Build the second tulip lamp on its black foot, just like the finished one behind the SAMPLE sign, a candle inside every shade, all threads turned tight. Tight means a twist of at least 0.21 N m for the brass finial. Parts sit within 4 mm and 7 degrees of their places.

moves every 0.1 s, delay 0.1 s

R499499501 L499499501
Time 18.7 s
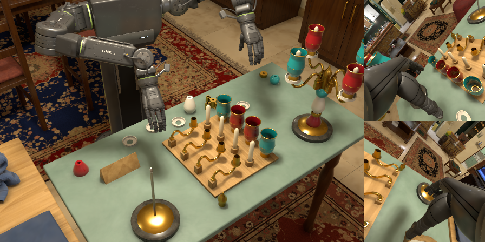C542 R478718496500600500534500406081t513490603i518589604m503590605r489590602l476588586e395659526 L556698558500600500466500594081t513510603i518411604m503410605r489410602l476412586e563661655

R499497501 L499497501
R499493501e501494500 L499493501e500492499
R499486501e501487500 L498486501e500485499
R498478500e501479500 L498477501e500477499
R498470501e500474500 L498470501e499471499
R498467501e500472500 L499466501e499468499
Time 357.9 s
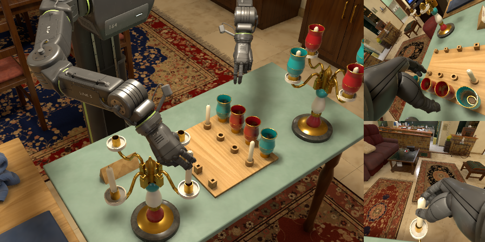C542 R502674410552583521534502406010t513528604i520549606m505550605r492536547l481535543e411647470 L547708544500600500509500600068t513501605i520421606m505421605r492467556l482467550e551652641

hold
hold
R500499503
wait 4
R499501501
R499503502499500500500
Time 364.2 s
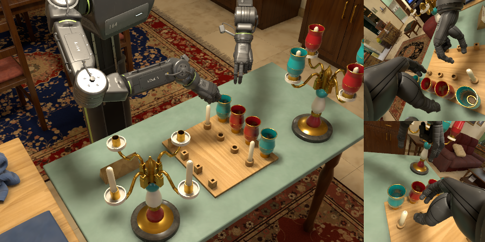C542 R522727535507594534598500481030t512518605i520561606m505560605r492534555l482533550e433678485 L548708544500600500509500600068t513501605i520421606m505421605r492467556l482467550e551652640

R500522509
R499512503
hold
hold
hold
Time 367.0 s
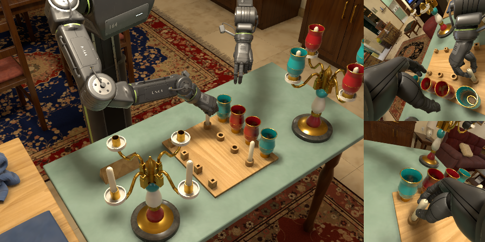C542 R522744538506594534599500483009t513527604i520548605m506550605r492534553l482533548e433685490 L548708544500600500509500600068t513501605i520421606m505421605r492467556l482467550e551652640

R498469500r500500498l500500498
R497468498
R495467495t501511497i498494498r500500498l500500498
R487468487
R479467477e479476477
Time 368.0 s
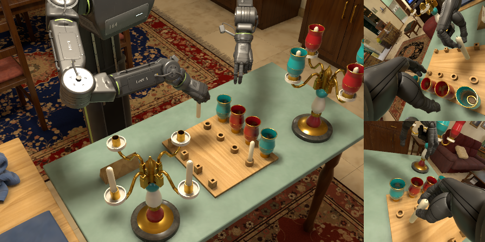C542 R510719524506594533598500483009t513527604i520548605m505550605r492534548l482534543e416668475 L548708544500600500509500600068t513501605i520421606m505421605r492467556l482467550e551652640

R458463453e446463484
R458463453
R458463453500500500500
R458463453r500501500
R458463453
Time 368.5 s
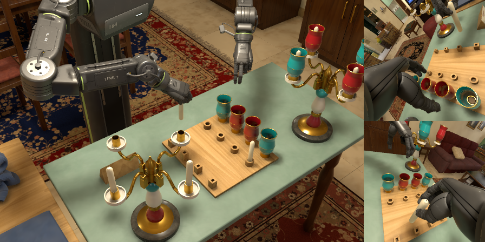C542 R494705505507594533599499483009t513527604i520548605m505550605r491535547l482535542e394655471 L547708544500600500509500600068t513501605i520421606m505421605r492467556l482467550e551652640

R458463452
R458463453500500499500
R458462453
R459462453
R458463453499499500500
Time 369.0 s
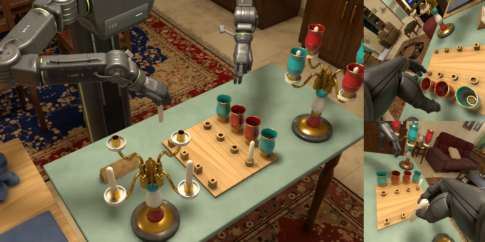C542 R478690486508594533598498482009t513527604i520548605m505550605r491536547l482535542e375647474 L547708544500600500509500600068t513501605i520421606m505421605r492467556l482467550e551652640

R458463453
R458463453
R458462452500500500500
R459462453
R459465454
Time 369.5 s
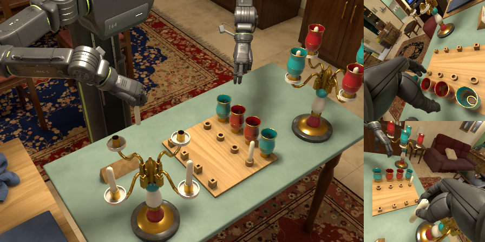C542 R462676467508594532599498483009t513527604i520548605m505550605r491536547l482535542e364643479 L547708544500600500509500600068t513501605i520421606m505421605r492467556l482467550e551652640

R465475460
R471489468
R482505480
R490516489
R496516496
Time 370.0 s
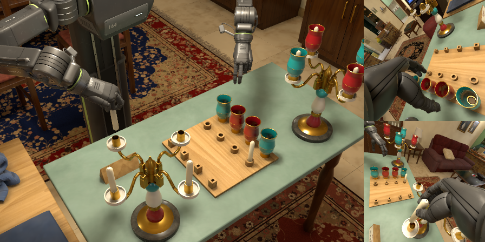C542 R450670454508594533599498483009t513527604i520548605m505550605r491536547l482535542e361643481 L547708544500600500509500600068t513501605i520421606m505421605r492467556l482467550e551652640

R498510499499500500500
hold
hold
hold
hold
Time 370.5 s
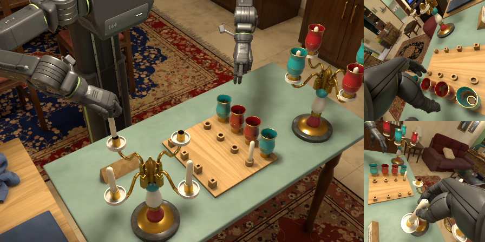C542 R449674453508594532599498483009t513527604i520548605m505550605r491536547l482535542e361643481 L547708544500600500509500600068t513501605i520421606m505421605r492467556l482467550e551652640

hold
R500499502
R501499503
hold
Rt500511496
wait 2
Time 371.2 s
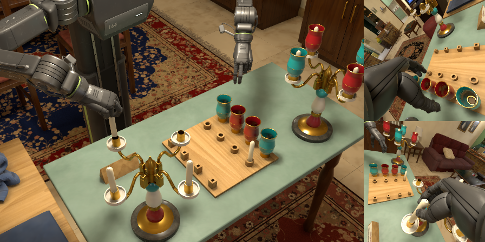C542 R450673453508595532599498483009t512527604i519548605m505550605r491536547l482535542e361643481 L547708544500600500509500600068t513501605i520421606m505421605r492467556l482467550e551652640

R500501501499500499500
R500503502498500499500
R499505503497500499500
R499506503
R499506502
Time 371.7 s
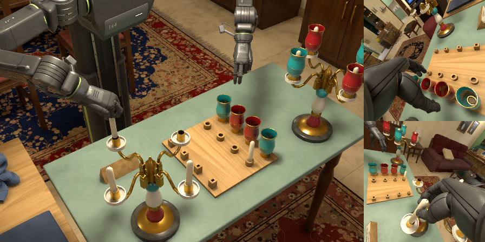C542 R450675454509595530599496483009t512527604i519548605m505550605r491536547l482535542e360643482 L547708544500600500509500600068t513501605i520421606m505421605r492467556l482467550e551652640

R500507501
R500507501
R500507501
R500507501
R499506501
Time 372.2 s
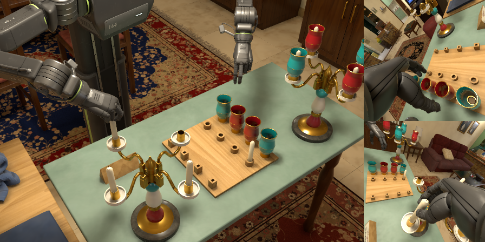C542 R450678454509595529599496483009t512527604i519548605m505550605r491536547l482535542e360643482 L547708544500600500509500600068t513501605i520421606m505421605r492467556l482467550e551652640

R499506501
R499507501
R500507501
R500507501
R500506501
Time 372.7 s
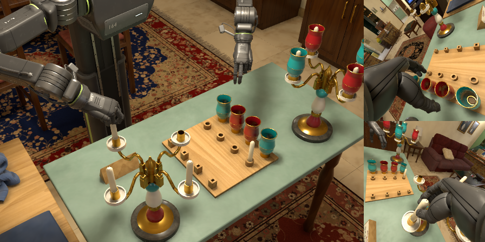C542 R450681454509595529599496483009t512527604i519548605m505550605r491536547l482535542e360644482 L547708544500600500509500600068t513501605i520421606m505421605r492467556l482467550e551652640

R500506501
R500505501
hold
hold
R499500501
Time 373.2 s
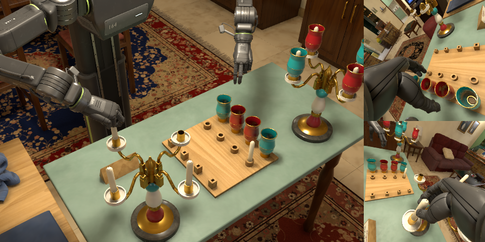C542 R450683454509595529599496483009t512527604i519548605m505550605r491536547l482535542e360644482 L547708544500600500509500600068t513501605i520421606m505421605r492467556l482467550e551652640

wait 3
Rt501508498i500496499m500495498
Rt500503499i500499499m500498499
Rt500499500i500501500m500501500
R500498501t500499500m500502500
R500489501t500498500i499502500m500502500
R500479501t500498500i500503500m500503500
R499469502t500494500i500507500m500506500r500500501l500499501e501493498
R499463502500501500500t500493500i500510500m500508500r500499504l501498502e502492498
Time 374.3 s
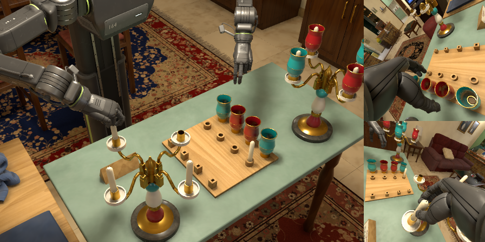C542 R450679453509595529599496483016t512524604i519551605m505553605r491536547l482535542e360643482 L547708544500600500509500600068t513501605i520421606m505421605r492467556l482467550e551652640

R500455503501504499500t501495500i500508500r500499503l500499503e502492499
R504453505502509498500r500499506l500499503e503493499
R517470514503513498500r500499504l500499505e504496498
R532493525504515497500r500499504e507499496
R543516533504515497500r500500502e511503492
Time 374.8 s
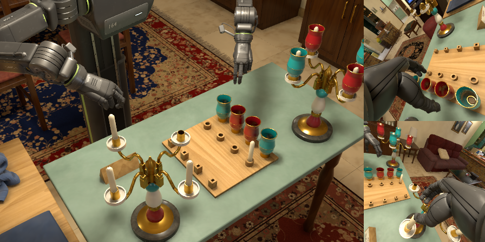C542 R453665456513595530596495474030t513518604i520560605m505560605r492534554l482533548e361641481 L547708544500600500509500600068t513501605i520421606m505421605r492467556l482467550e551651640

R549528537504515497500e515505490
R550533539504515497500e521506487
R550535540504515497500
R550535540504514496500l500500501
R550536540504514496500
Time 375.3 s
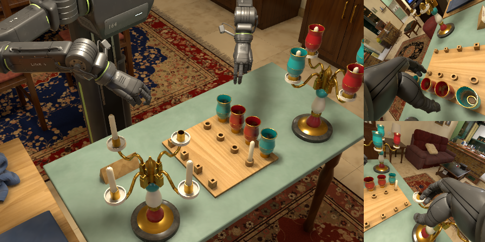C542 R472675469522592532589495454030t513518604i520561605m505560605r492534555l482532549e369643477 L547708544500600500509500600068t513501605i520421606m505421605r492467556l482467550e551652640

R551536539504514496500
R551536537504515496500
R553537534503515497500
R555537530503516497500
R557537524503516496500e564531495
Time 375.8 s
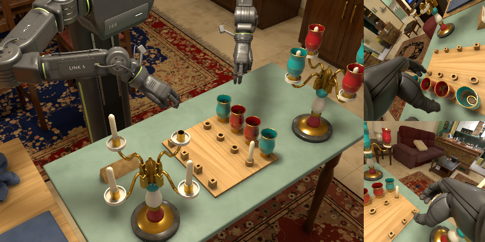C542 R493690483531590531578495437030t513518604i520561605m505560605r492534555l482532550e388652471 L547708544500600500509500600068t513501605i520421606m505421605r492467556l482467550e551652640

R559537518504516496500
R560537512504515496500
R561538508504515497500
R562538505503515497500
R562537504503515497500
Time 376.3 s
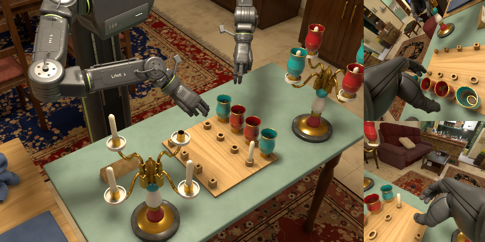C542 R517704489541586529563496423030t513518604i520561605m505560605r492534555l482532550e414664473 L547708544500600500509500600068t513501605i520421606m505421605r492467556l482467550e551652640

R562537504503516497500e564529528
R561537504503516497500e563526533
R561537504503516497500e563523539
R560536503503515497500
R553537502502514498500
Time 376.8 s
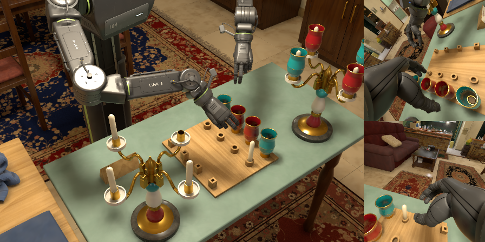C542 R542718490549583524546499411030t513518604i520561605m505560605r492534555l482532550e438674486 L548708544500600500509500600068t513501605i520421606m505421605r492467556l482467550e551652640

R544537502502512498500
R528536502
R514532501
R504523501
hold
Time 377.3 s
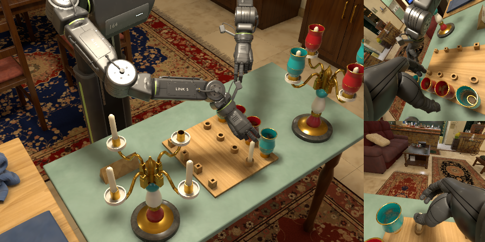C542 R557732490554582521535501406030t513518604i520561605m505560605r492534555l482532550e451680500 L548708544500600500509500600068t513501605i520421606m505421605r492467556l482467550e551652640

hold
hold
hold
hold
hold
R498499499
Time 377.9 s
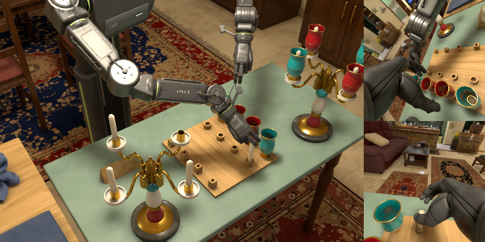C542 R557734490554582520535500406030t513518604i520561605m505560605r492534555l482532550e452680501 L548708544500600500509500600068t513501605i520421606m505421605r492467556l482467550e551652640

R497499498
hold
hold
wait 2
R498506501
R498514501
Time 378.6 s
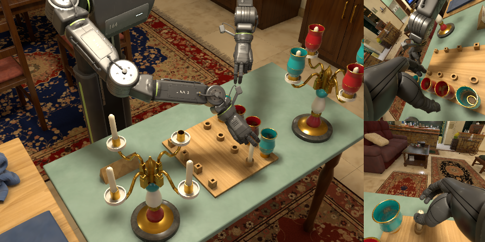C542 R557734490554582520535500406030t513518604i520561605m505560605r492534555l482532550e451680501 L548708544500600500509500600068t513501605i520421606m505421605r492467556l482467550e551652640

R498521501
R498524500t500502501i500497500m500497500
R498523500t500504501i500495500m500495500
R498521501t500504500i500495500m500495500
R498513500t500506500i500495500m500494500
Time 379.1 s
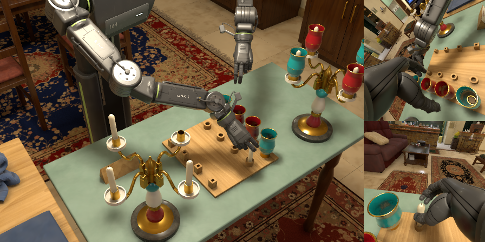C542 R557743490554582520535500406024t513520605i520557605m505557606r492534555l482532550e453684506 L548708544500600500509500600068t513501605i520421606m505421605r492467556l482467550e551652640

Rt500505500i500495500m500494500
R497502500500501500500t500504500i500495500m500494500
Rt500505500i500494500m500494500
Rt500502500i500496500m500497500
Rt500506498i500498499m500498498l501500499
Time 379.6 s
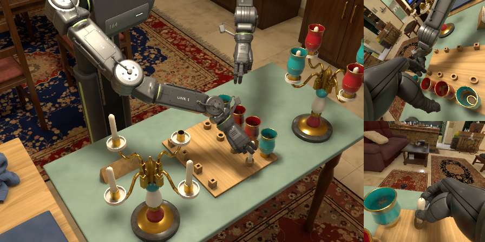C542 R557746490554582520534500406012t513525605i520550606m505550606r492534555l482532550e454684507 L548708544500600500509500600068t513501605i520421606m505421605r492467556l482467550e551652640

Rt501511496i499497498m500496497r500500497l501500498
R499498500t501512496e503496500
R499490500t501511497i499495499m500494498l501500498e500494494
R499480500i499495498r500500498l501500498e497491488
R498472500r500500498e495490484
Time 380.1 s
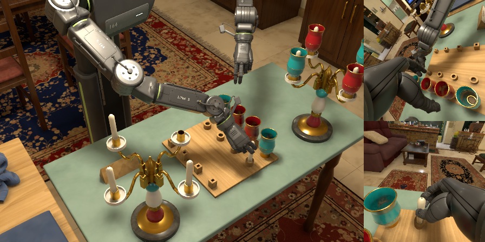C542 R557745490554582520534500406011t513527604i520550605m505550605r492534553l483532548e453683505 L548708544500600500509500600068t513501605i520421606m505421605r492467556l482467550e551652640

R498467500r500500498l500500498
R498466501
R498464501t500511497r500500498l500500498
R498459500
R495452498t500512496i500495499m499494497r500500498l500501498
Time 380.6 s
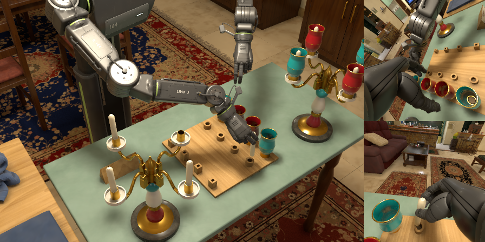C542 R557730490554582520534500406010t513527604i519550605m506550605r492534550l482533545e451679498 L548708544500600500509500600068t513501605i520421606m505421605r492467556l482467550e551652640

R484447492r500501498e484479472
R471445486e473477464
R459447480499499500500i499494498l500501499
R452450476
R448452475
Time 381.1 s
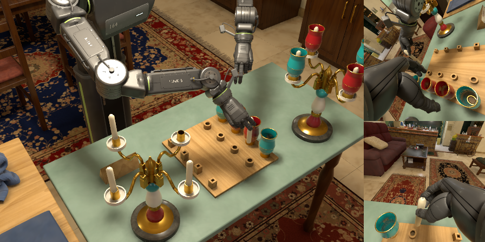C542 R549712485554582519534499406010t513528604i520550605m505550605r492535548l482534543e440671485 L548708544500600500509500600068t513501605i520421606m505421605r492467556l482467550e551652640

R447453474500500501500r500501499l500501500e452477468
R447454474e452476472
R448453474500500501500e451473475
R447454474
R447454474
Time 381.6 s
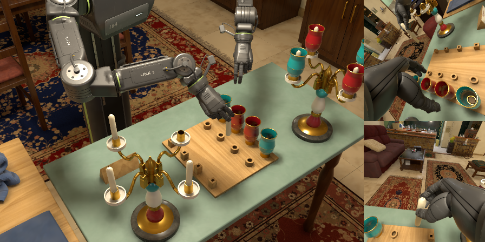C542 R529693475554582518534499406010t513528604i520550605m505550605r492535547l482535543e420662474 L548708544500600500509500600068t513501605i520421606m505421605r492467556l482467550e551652640

R447454474
R447454474500500501500
R447453473
R449455474e453476497
R454466477e457481500
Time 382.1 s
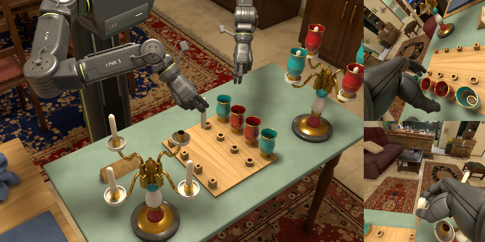C542 R508676465553583518534499406010t513528604i520550605m505550605r492535547l482535543e400653470 L547708544500600500509500600068t513501605i520421606m505421605r492467556l482467550e551652640

R462481481e464487502
R475500487e475496502
R486513493t500510497i499495498m500495498r499501500
R494515497499499501500t500508498i499496499
R498509500
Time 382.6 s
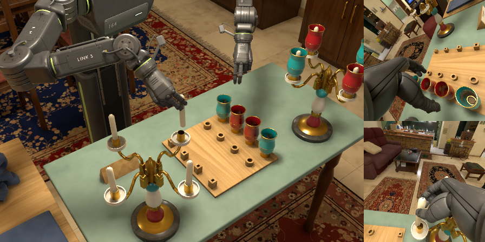C542 R497672459553583518534499406010t513527604i520550605m505550605r491536547l482535543e390650471 L547708544500600500509500600068t513501605i520421606m505421605r492467556l482467550e551652640

hold
R499501501500500500500
hold
hold
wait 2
R500499502
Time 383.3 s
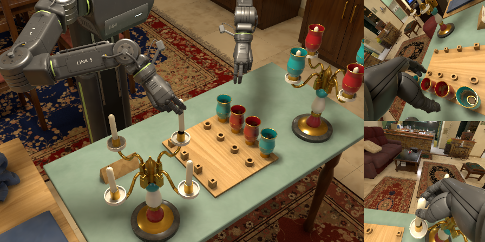C542 R496674458552583518535499406010t513527605i520550605m505549605r491536547l482535543e390651471 L547708544500600500509500600068t513501605i520421606m505421605r492467556l482467550e551652640

R500499502
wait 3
R499500501
R500501501498500502500
R500503501496500504500
R500504501496500504500
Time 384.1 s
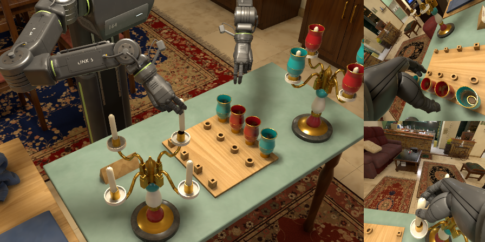C542 R497674459552584517535498406010t513527605i520550605m505549605r491536547l482535543e391651470 L547708544500600500509500600068t513501605i520421606m505421605r492467556l482467550e551652640

R500506501497500503500
R499506501
R499507501
R499507501
R499507501
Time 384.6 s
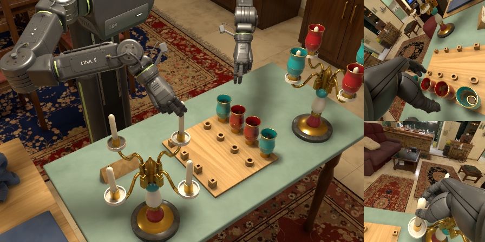C542 R497677459549586515535496406010t513527605i520550605m505549605r491536547l482535543e392652470 L547708544500600500509500600068t513501605i520421606m505421605r492467556l482467550e551652640

R499507501
R499507501
R499507500
R499507500m500496498
R499507500
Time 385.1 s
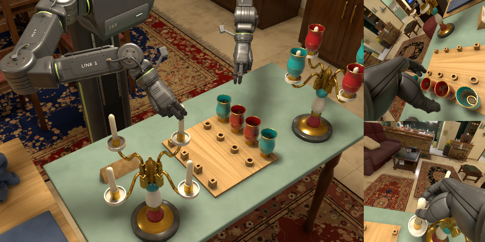C542 R497680459549586515535496406010t513527605i520550605m505549605r491536547l482535543e391653471 L547708544500600500509500600068t513501605i520421606m505421605r492467556l482467550e551652640

R498507501
R499507501
R499507501
hold
hold
